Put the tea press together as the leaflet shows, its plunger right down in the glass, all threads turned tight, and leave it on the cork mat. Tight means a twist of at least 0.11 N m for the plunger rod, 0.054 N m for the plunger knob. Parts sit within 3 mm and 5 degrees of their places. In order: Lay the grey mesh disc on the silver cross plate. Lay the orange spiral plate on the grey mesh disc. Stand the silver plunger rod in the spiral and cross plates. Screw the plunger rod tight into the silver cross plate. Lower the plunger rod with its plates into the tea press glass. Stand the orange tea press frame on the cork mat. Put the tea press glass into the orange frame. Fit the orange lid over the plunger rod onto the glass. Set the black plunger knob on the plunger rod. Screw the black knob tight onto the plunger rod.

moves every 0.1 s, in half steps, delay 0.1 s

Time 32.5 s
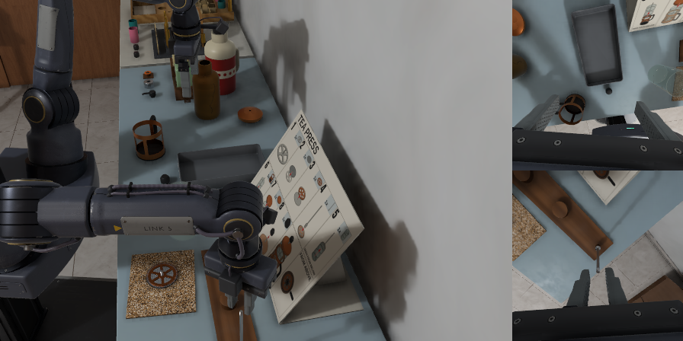C539 R495687380500600500590500456022e417631381 L459659529500600500495500400110e383594549

R499558502
R498558501
R498556501
R498554499
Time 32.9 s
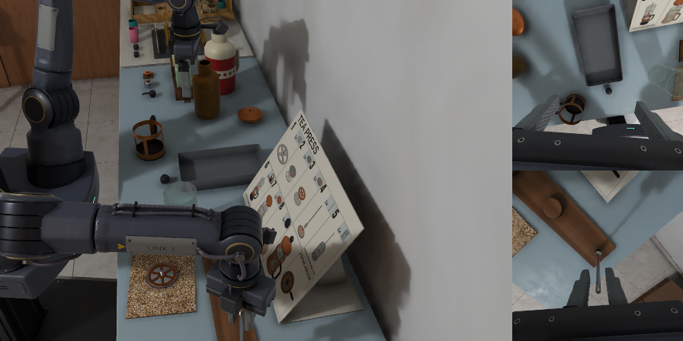C539 R495700380500600500590500456022e417634378 L459659529500600500495500400110e383594549

R498548501
R498532501
hold
R498502501
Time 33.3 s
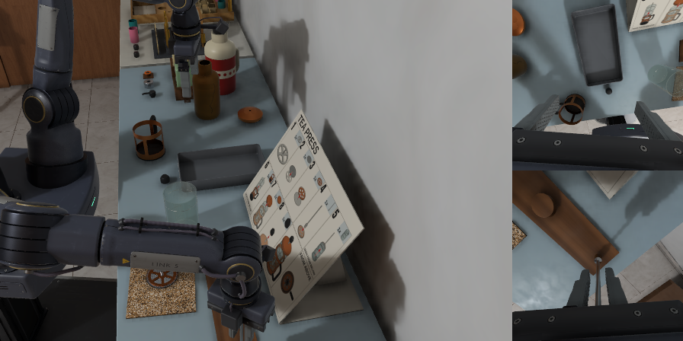C539 R495710380500600500590500456022e418637376 L459659529500600500495500400110e383594549

R498502501500500500478
hold
hold
hold
hold
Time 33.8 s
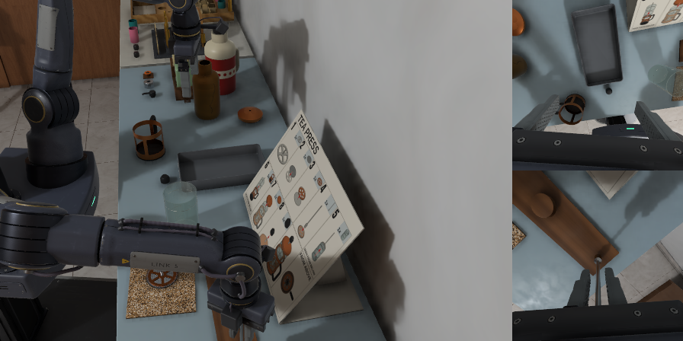C539 R495710380500600500590500456014e418637376 L459659529500600500495500400110e383594549

hold
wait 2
R498478501
R496452501500498500500
R492426507500488500500
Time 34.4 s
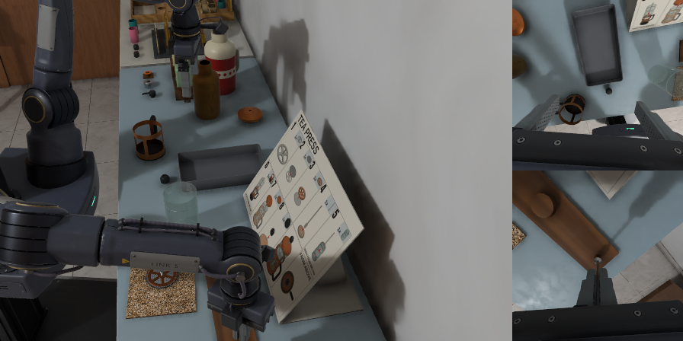C539 R495709380500600500590500456005e418637377 L459659529500600500495500400110e383594549

R484422515500476500500
R468434533499468498500e473464500
R451456551500464500500e460460493
R434482566500464500500e455460491
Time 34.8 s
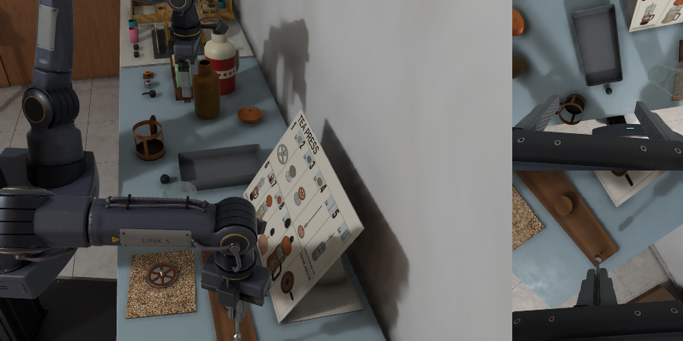C539 R492694383500600500595500470005e414630378 L459659529500600500495500400110e383594549

R427496577500466500500
R424506580500466500500
R424506580501466502500
R425508577501466502500
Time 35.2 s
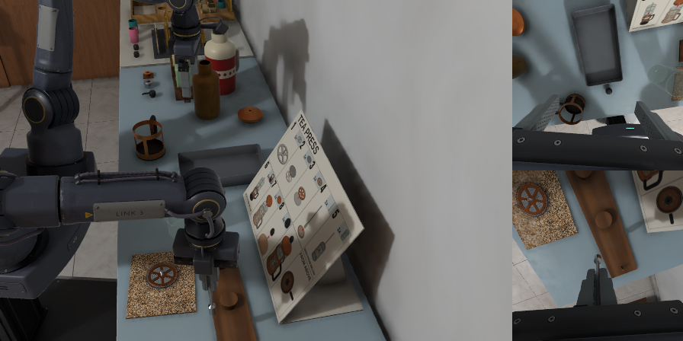C539 R478693398501600500600499495005e403621377 L459658529500600500495500400110e383594549

R425506577500468500500
R424506580500466500500
R426506579500466500500
R429506576501468502500e487486506
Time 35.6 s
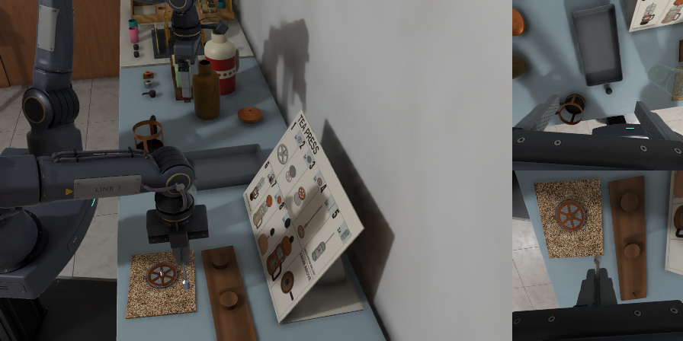C539 R463695415501600499598499519005e397614379 L459658529500600500495500400110e383594549

R432506573502470501500
R446504556501476502500
R460502539500482500500
R479500519
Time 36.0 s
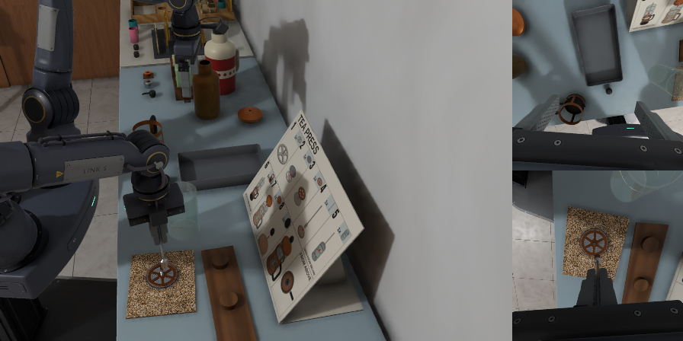C539 R450696429500600500592500540005e394611381 L459659530500600500495500400110e383594549

R492500507
hold
hold
R498516501
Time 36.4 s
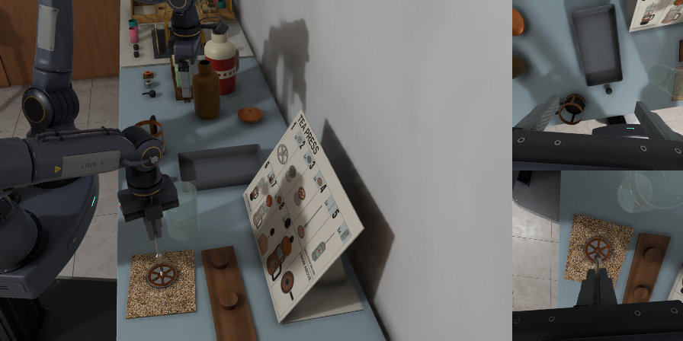C539 R448697432500600500590500543005e394611381 L459659530500600500495500400110e383594549

R498532501
R498538501
R498530501
R498524501
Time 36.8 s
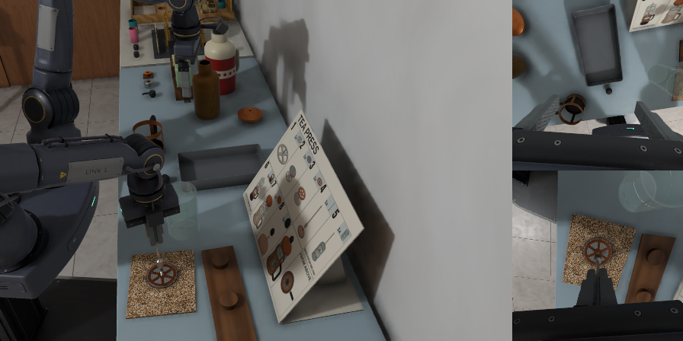C539 R447702432500600500590500543005e397613381 L459659530500600500495500400110e383594549

R498520501
R498518501
R500516500
R498510501
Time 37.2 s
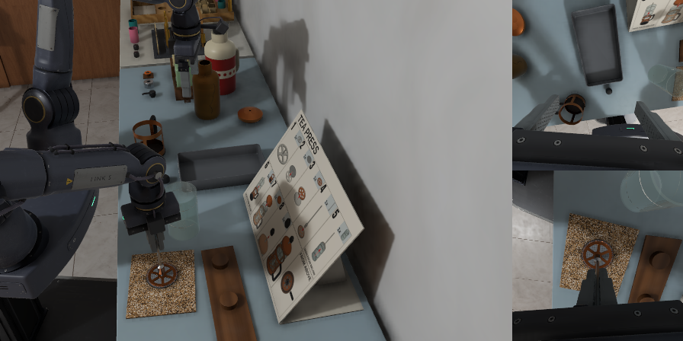C539 R448707432500600500590500543005e399614381 L459659530500600500495500400110e383594549

hold
hold
R498504501
R498506501500506500500
R498506501500542500500
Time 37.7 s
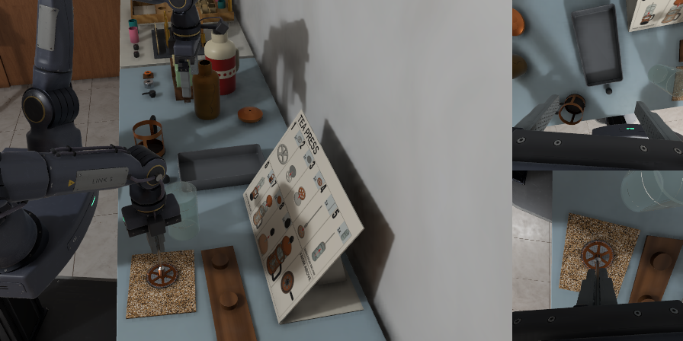C539 R448708432500600500591500542005e400615381 L459659530500600500495500400110e383594549

R498506501502580499500e499492511
R498506501500602500500
R498506501500606500500
R496506499500606500500
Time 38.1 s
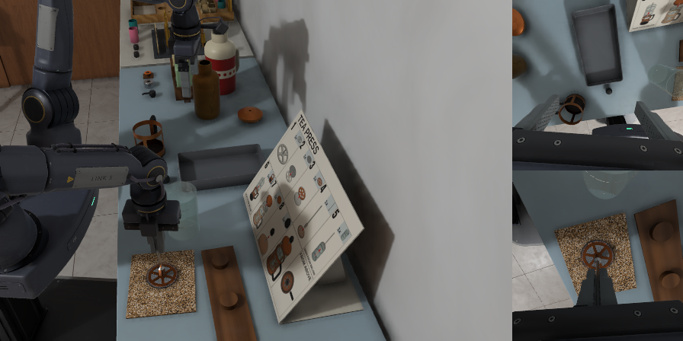C539 R448708432500600500599500488005e399613383 L459659529500600500495500400110e383594549

R496506499500606500500
R496506499500608500500
R496506501501608502500e500490519
R496506501501606502500
